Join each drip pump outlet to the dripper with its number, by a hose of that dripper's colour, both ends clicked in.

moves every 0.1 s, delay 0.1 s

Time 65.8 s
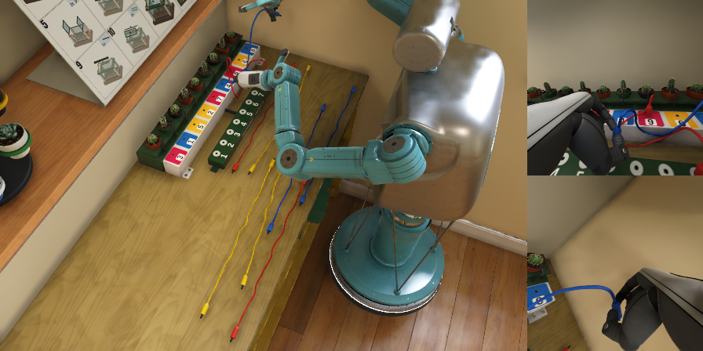C554 R512750599521597515506484598001t518535606i518557607m507545562e573701576 L489783556491579561600506506003t519466607i519443608m506454562e526766457

L505504532509497500500e506489521
L502502518505499500500e502492512
L500501506502500500500t501482490i504517488e500497503
Lt501486493i503514491m500500499
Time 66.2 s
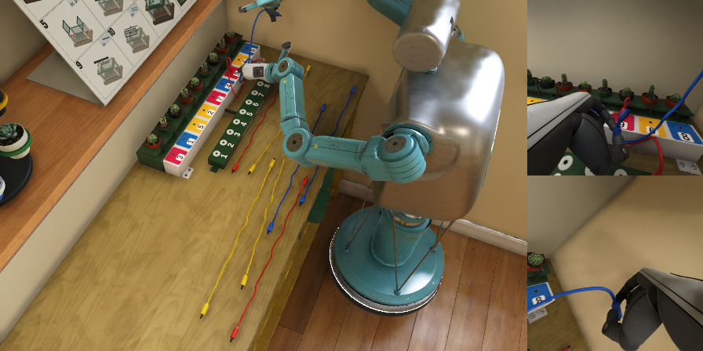C554 R512750600521597515506483598002t518534606i518557607m507545562e573701576 L492785570490570570599504510003t519466607i519443608m506454562e530763467

Lt500490495i502511493
Lt500492496i502510494
hold
L500501499m500500501
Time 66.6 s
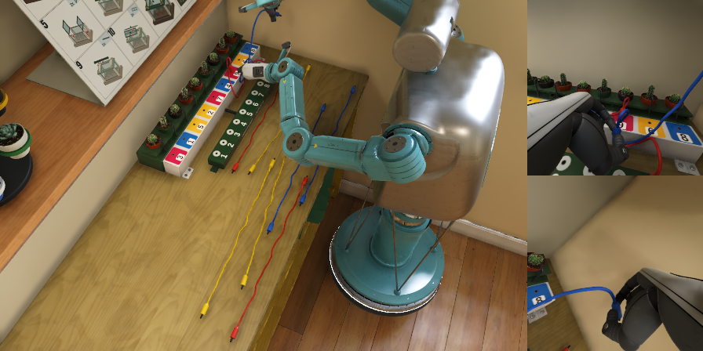C554 R512750599522597515506483598002t518534606i518557607m507545562e573701576 L492785570490570571599504510003t519466607i518443608m506454562e530763467

hold
hold
hold
L513507501501500500500e499501499
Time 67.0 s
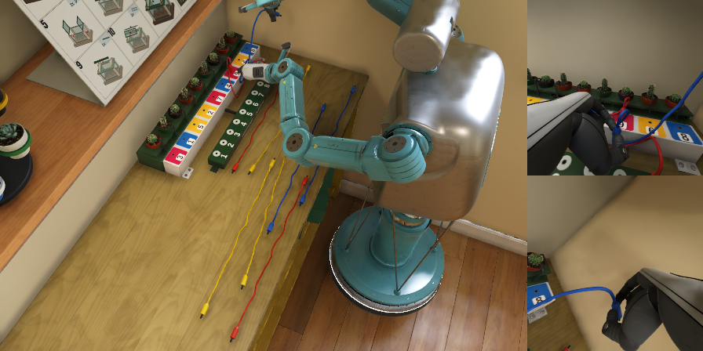C554 R512750599522597515506483598002t518534606i518557607m507545562e573701576 L492785570490570571599504510003t519467607i518443608m506454562e530764466

L524515503502500500500e499501498
L519520503e499500499
L509519501501500500500e499499499
L502512500e499499499
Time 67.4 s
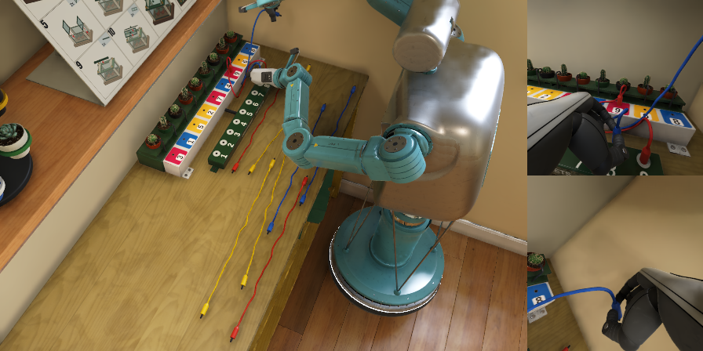C554 R512750599522597515506483598002t518534606i518557607m507545562e573701576 L499792571490568572599504511003t519467607i518443608m506454562e529764466

L500504500e499499500
hold
hold
hold
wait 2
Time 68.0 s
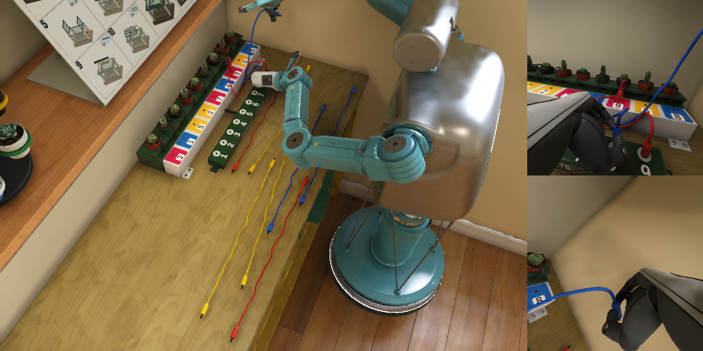C554 R512750599522597515506483598002t518534606i519557607m507545562e573701576 L499794571490568572599503511003t519467607i518443608m506454562e529764466

hold
L501499500
hold
L500500500
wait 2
L500502501t499491495i502509494
L500505501e499497501
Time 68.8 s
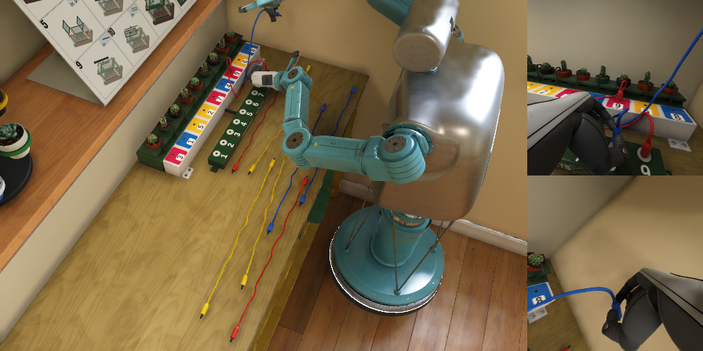C554 R512750599522597515506483598002t518534606i519557607m507545562e573701576 L499793571490568572599503511003t519467607i518443608m506454562e529764466

L500507500e497495500
L499507500e498496500
Le499498500
L500504500t500489495i502511494
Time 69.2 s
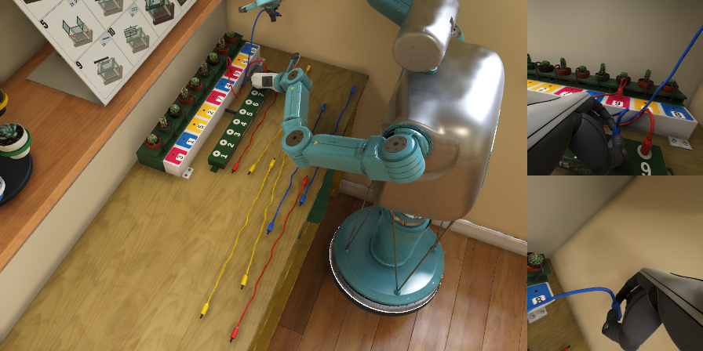C554 R512750599521597515506483598002t518534606i519557607m507545562e573701576 L499795571490568573599504511003t518466606i519442607m506454562e528762466

Lt500487493i502513492m500501500
Lt501485492i503515491
Lt501483491i502516490
Lt501482490i500517489
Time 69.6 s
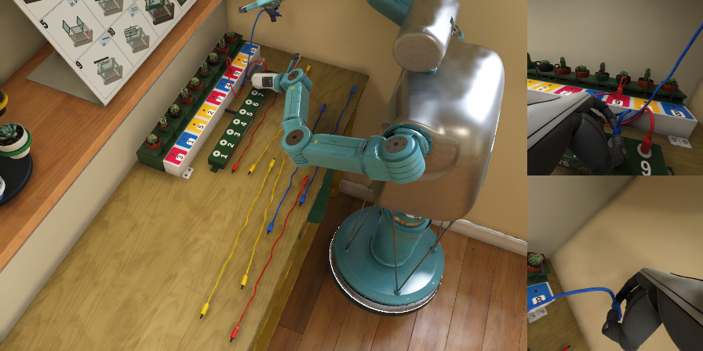C554 R512750599521597515506483598002t518534606i519557607m507545562e573702576 L499796571490568573599504510002t518466606i522443607m506455563e528762466

L499503499t502481489i502518487
hold
hold
L500507499
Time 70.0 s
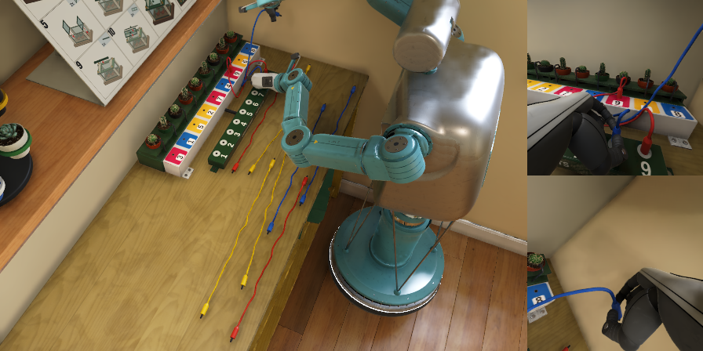C554 R512750599521597515506483598002t518534606i519557607m507545562e573702576 L499795571490568573599504510002t517466606i519443608m506455563e528762466

L500511499e500500500
L500513499e499497501
L500512499e500498501
L500513499e501502501
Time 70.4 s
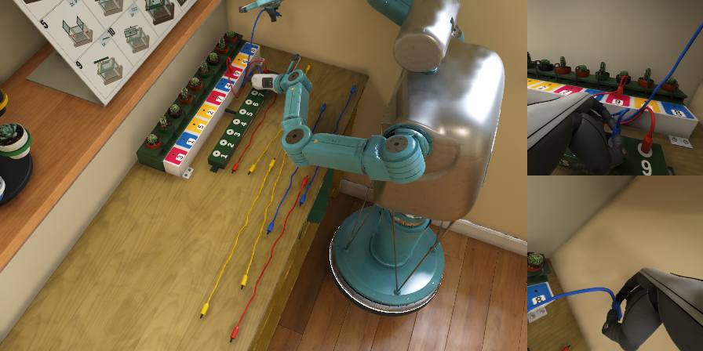C554 R512749599521597515506483598002t518534606i519557607m507545562e573701576 L499796571489567573599504510002t518466607i519443607m506455563e528761466

L501513499e502503501
L502512499
L502513500t501481488i503518488
L501511499
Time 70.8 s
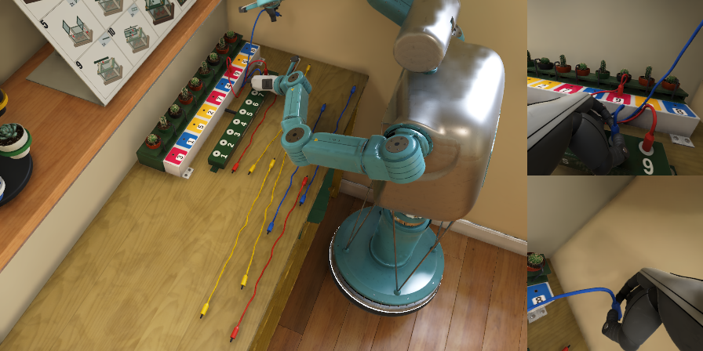C554 R512749599521597515506483598002t518534606i519557607m507545562e573701576 L499798571489567573599504511002t519466606i519443607m506455563e528760466

L500507499
hold
hold
hold
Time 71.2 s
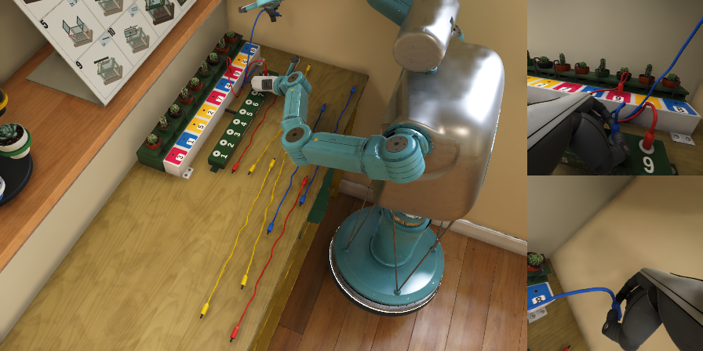C554 R512750599522597515506483598002t518534606i519557607m507545562e573701576 L499799571490568573599504510001t521465605i519442608m506455563e528761466

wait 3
L501503499t499490495i501510494
L501502499t500501500i500501500
L501501499i500499500
Lt500502500i500499500
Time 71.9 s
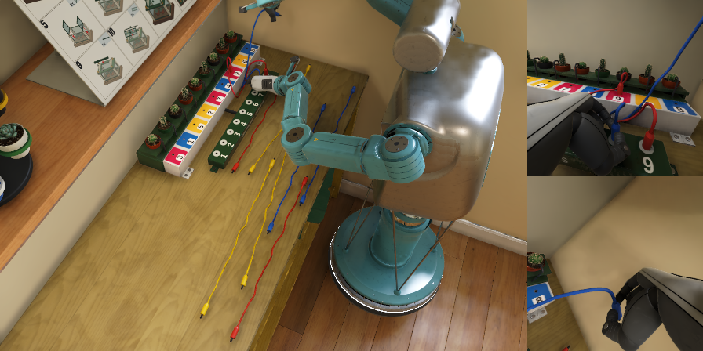C554 R512750599522597515506483598002t518534606i519557607m507545562e573701576 L499799571490568573599504510002t521465605i518442608m506455563e528761467

L500498500t500503501i500498500
L500494501t500503501i500498500
L500494501t498505501i500494499m500501504
L500497501t497503500m500501506
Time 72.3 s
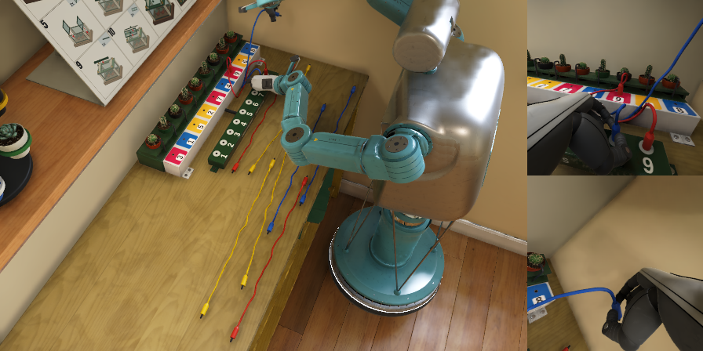C554 R512750599522597515506483598002t518534606i519557607m507545562e573701576 L499798571490568572599503511006t522468606i519440608m506455563e528760466

Li499497500m500500506
Lt498500500m500500506
Lm500500506
hold
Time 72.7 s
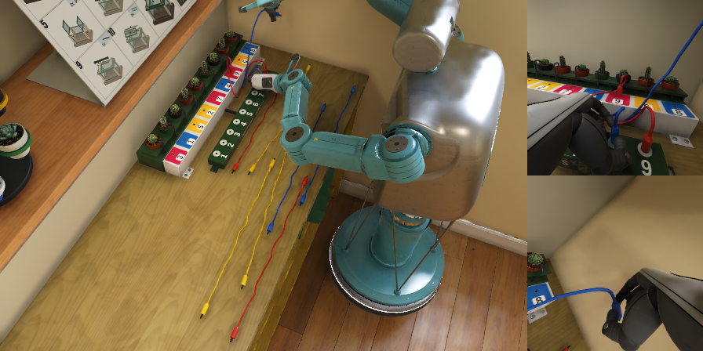C554 R512750599521597515506483598002t518534606i519557607m507545562e573701576 L499797571490568572599503511011t519471606i518435608m506456569e528760467

Rt500508497i502492495 Lt499497500i500503500m500500503
L500500500t499495500i500505500
L500499499i501505500
Lt500497500i501505500
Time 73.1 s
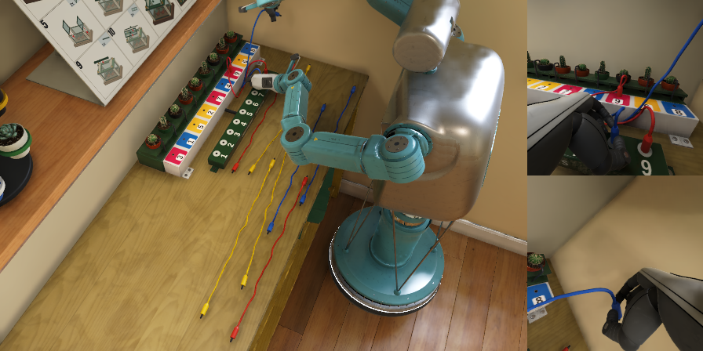C554 R512750599522597515506483598001t517535606i519557607m507545562e573701576 L499797571490568572599503511007t518469606i518437608m506456574e528760467

Li500505500
Lt500502500i500505500
Lt501496497i501506496m500500499
L501503501t502487493i503512492m500500497
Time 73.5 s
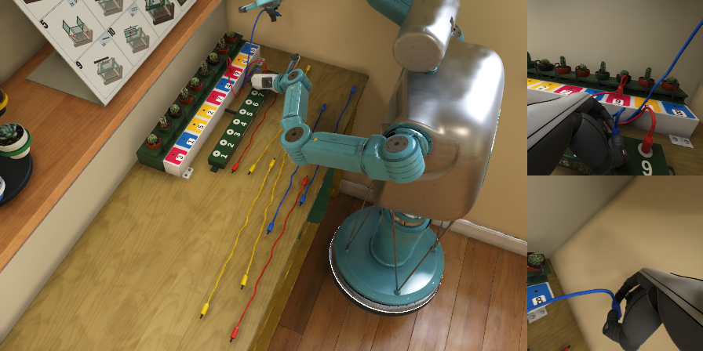C554 R512750599522597515506483598001t517535606i519557607m507545562e573701576 L499796571490568572599503511003t517467607i518442609m506456574e527760466

L502506502t503481489i504516488
L502507501t502482490m500500497
L501508500t502481490i501518488m500500497
L501510500i503519488m500500497
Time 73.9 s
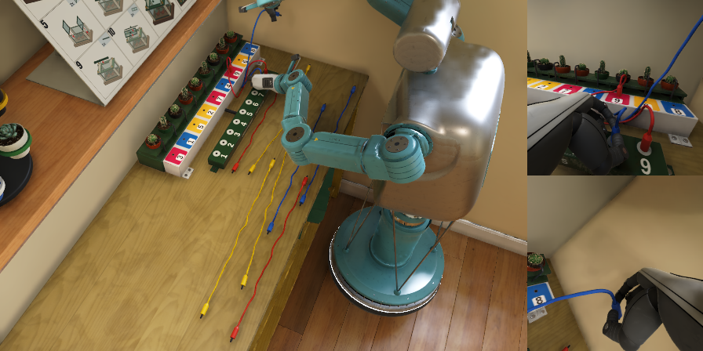C554 R512749599521597515506483598001t517535606i519557607m507545562e573701576 L499797571490568573599504511001t518466605i519442608m506456571e528760467

L502510500t501482490m500500497
L502510499i504520487m500500497
L502510499
L501508499t500483491m500500497
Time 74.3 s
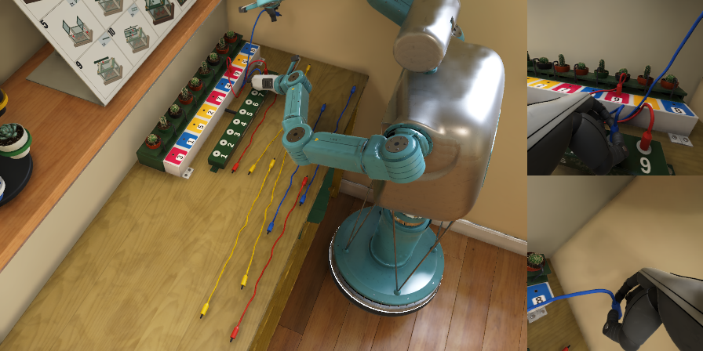C554 R512750599521597515506483598001t517535606i519557607m507545562e573701576 L499798572489568573599504510000t520464605i519442608m506456567e529761467

L501506499
L501505499
Li504520486m500499498
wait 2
R495507504501502507500 L501503499t500491496i502511494
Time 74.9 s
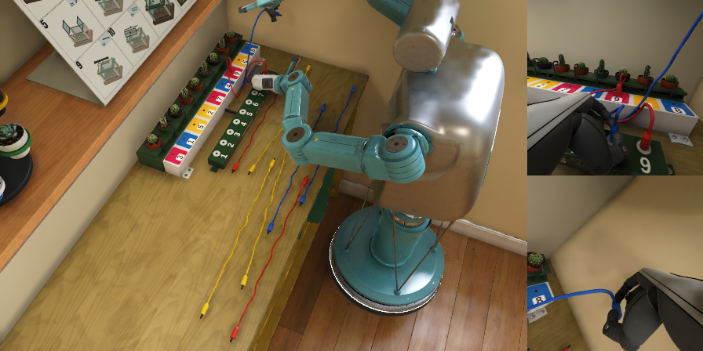C554 R512750599522597515506483598001t517535606i519557607m507545562e573701576 L499798572490568573599504510000t519464605i519442608m506455563e529761467

R490515508503505514500t502508496 L501501499t501500500i500501500m500501501
R488518510503506517500 Lt500501500i500499500
R488517510504506518500 L501500498t500502500i500498500
R489518510504506518500 L502494493t500503501e493496493
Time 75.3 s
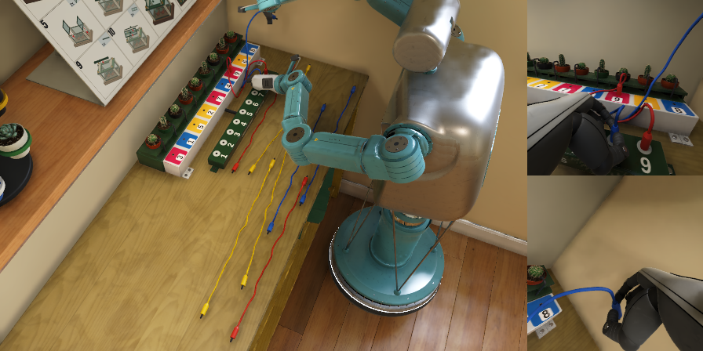C554 R508755602506598518514482597001t517535606i519557607m507545562e574704578 L499798572490568573599504511002t520465605i518441609m506456564e528761467

R489518509503506517500 L502485487t500503500i500498499
R489517509503506517500 L502471484t499509501i499491499m500500504
R489518509504506518500 L502461483t498512501i498486499m500500506
R489518510504506518500 L501455480496501501500t496513501i498487499m500501507e483477485
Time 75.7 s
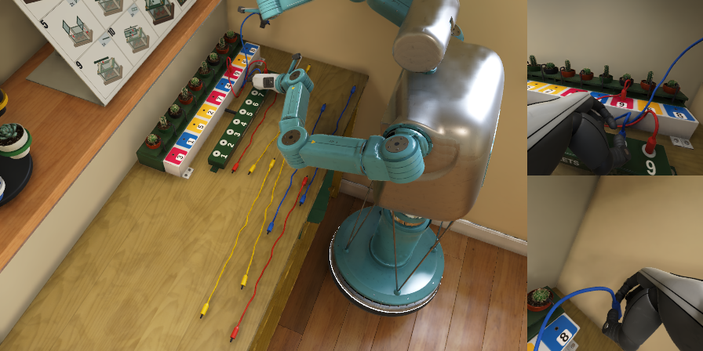C554 R503762607483596523528482594001t518535606i519557607m507545562e575708582 L500791567490568573599503511008t519469605i518437608m506456565e524759462

R489518510504506517500 L499456475492502501500m500500506e481471484
R488517509504507517500 L496467464490502501500i499497500e481474475
R488518509504507517500 L493481454489502501500t500501500m500499503
R488518509504506517500e498524502 L490491448490503501500
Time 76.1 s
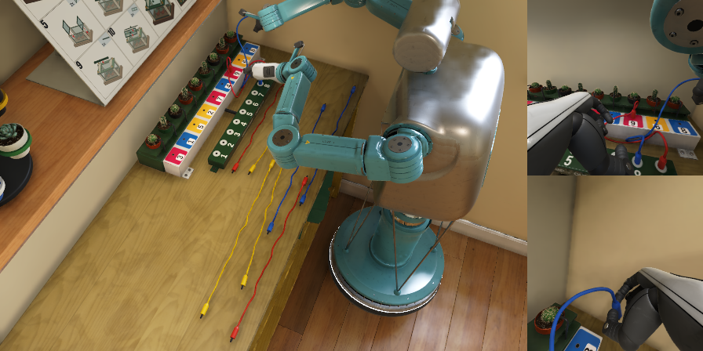C554 R497769612462587532541485590001t518535605i519557607m507545562e574714583 L500774555490574566599506508027t516482606i516424607m506457573e516749454

R489518510504506518500e498529503 L490497447490503501500
R489518510504506518500e498528500 L490498447490502501500
R489516509503505516500e497527497 L490498447490502501500
R493510505502503510500 L490498446489502501500
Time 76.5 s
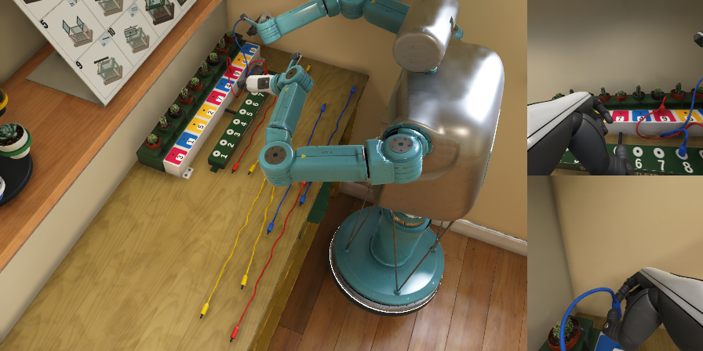C554 R491777616444572541553492585001t518535605i519557607m507545562e573725583 L495772532490583555600509504027t516482607i516424608m506456574e511744435

R498504502 L491498446489502500500
L491498447490502500500e504488454
L491498447490503501500e507487454
L490498447490503501500e511488455
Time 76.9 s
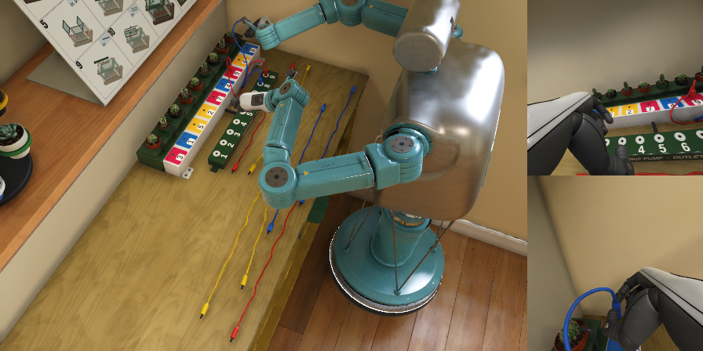C554 R489779618439566544555495583001t518535605i519557607m507545562e572730583 L491771509491590543599511499027t516482607i516424608m506456574e511740415

L490498447490502501500e514488456
L491497447490502501500e517488457
L491498448490502501500e520490458
L491498452491502501500e521491464
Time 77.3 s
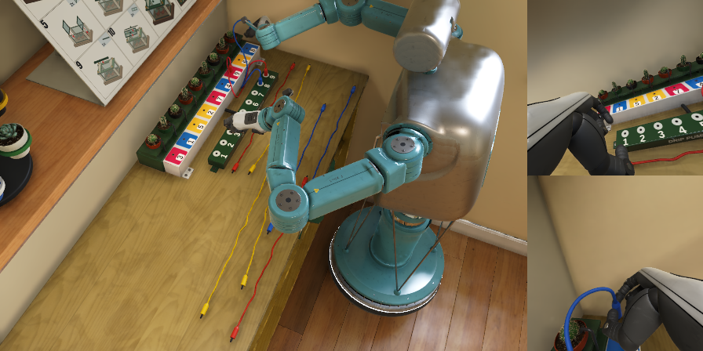C554 R489779618440566544555495583001t518535605i519557607m507545562e572730583 L487770485490595529599513493027t516482607i516424608m506456574e517734396

L493498459492502501500
L496499475495501500500
hold
hold
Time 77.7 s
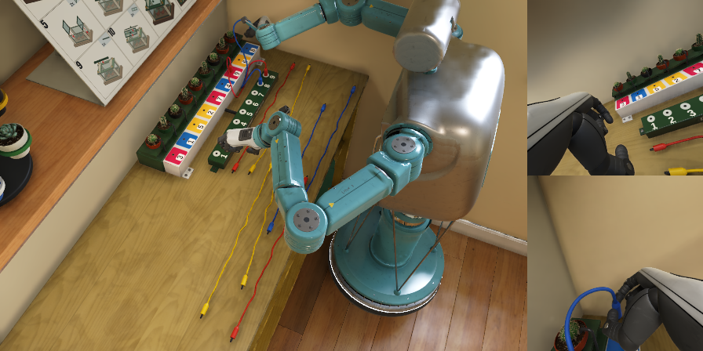C554 R489779617440566544555495583001t518535605i519557607m507545562e572730583 L484769468489598519599513489027t516482607i516424608m506456574e524731383

hold
R493507489501501501500
R486514479502500501500
R488519482502500501500e490522480
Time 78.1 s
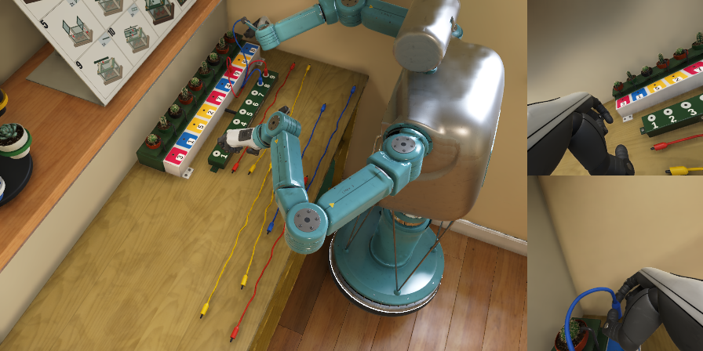C554 R488780616439566545556495583001t518535605i519557607m507545562e571731581 L484769468489598519599513489027t516482607i516424608m506456574e524731383

R495519493502500501500t502507497e496522489
R500514499e499514495
Re500505499 L500499500
hold
